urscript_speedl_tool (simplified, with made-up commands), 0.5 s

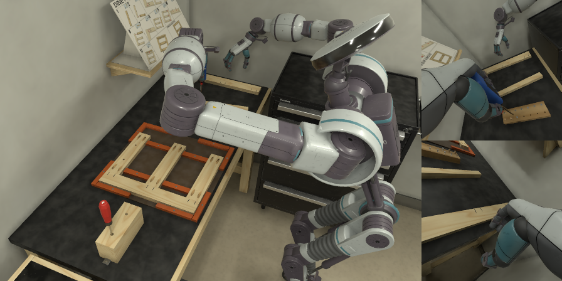R 183 1086 1859, 0 100 -1, -96 0 -28, 69, tips 21 13 153, 30 103 155, 5 103 155. L -17 859 1402, 2 100 1, -12 1 -99, 34, tips 28 -31 153, 29 -88 155, 6 -84 154. Base. Camera 1154, 2 66 75, 100 -3 0

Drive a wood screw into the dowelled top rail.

right: speedl(in_tool([0.000, -0.001, 0.000, 0.00, 0.00, 0.00]), a=5)
right: rq_move(107)
right: set_thumb([0.000, 0.000, 0.000])
right: set_index([0.000, 0.000, 0.000])
right: set_middle([0.000, 0.000, 0.000])
left: speedl(in_tool([-0.007, -0.007, 0.088, 0.00, 0.01, 0.00]), a=5)
left: rq_move(215)
left: set_thumb([0.000, 0.000, 0.000])
left: set_index([0.000, 0.000, 0.000])
left: set_middle([0.000, 0.000, 0.000])
set_base([0.000, 0.000, 0.000])
